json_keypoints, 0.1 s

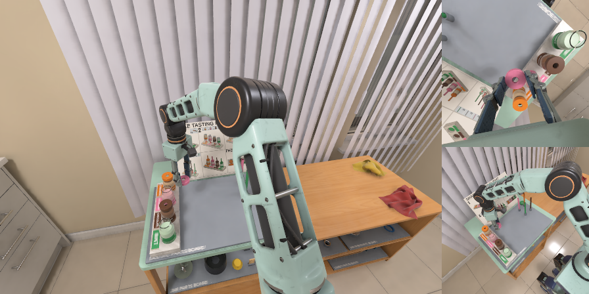R 568 180 175, 0 0 -100, -79 61 0, 47. Base. Camera 7 120 698, 81 -14 -57, -17 -99 0
{"arm": {"points": [568.5, 179.9, 295.4, 594.7, 159.0, 175.4, 541.6, 200.4, 175.5]}, "base": [0.0, 0.0, 0.000]}

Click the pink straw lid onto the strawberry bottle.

{"arm": {"points": [566.8, 229.8, 296.4, 588.4, 211.6, 176.4, 544.5, 247.7, 176.5]}, "base": [0.0, 0.1, 0.000]}
